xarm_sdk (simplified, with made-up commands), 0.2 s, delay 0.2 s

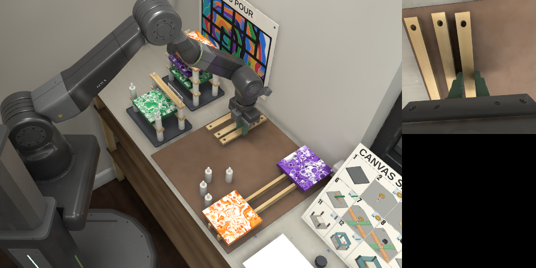R 272 -605 833, 0 0 -100, -81 -58 0, 21. Base. Camera -627 -461 1919, 63 0 -78, 0 -100 0
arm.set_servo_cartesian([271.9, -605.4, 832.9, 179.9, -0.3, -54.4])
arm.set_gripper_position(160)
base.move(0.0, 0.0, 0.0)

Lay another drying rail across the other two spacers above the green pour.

arm.set_servo_cartesian([271.9, -604.8, 877.0, 179.9, -0.2, -54.4])
arm.set_gripper_position(0)
base.move(-0.3, 0.1, 0.0)
